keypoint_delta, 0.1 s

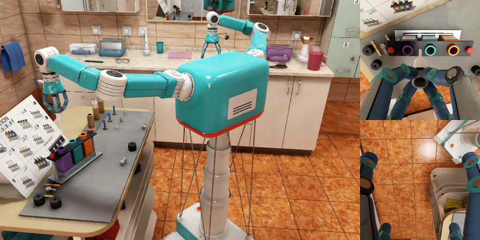R 191 548 1894, 0 100 0, -78 0 -63, 126, tips 0 -73 123, 72 0 123, 0 72 123, -72 0 123. L -492 560 1155, 0 100 0, -30 0 95, 14, tips 0 14 122, 13 0 123, 0 -14 122, -14 0 123. Base. Camera 868, 0 47 88, 100 0 0

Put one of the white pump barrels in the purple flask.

R500500500500500500500500501i500500500r500500500 L499531463505500484496500512t500482489i473500481m500526483r527500482 B500500500
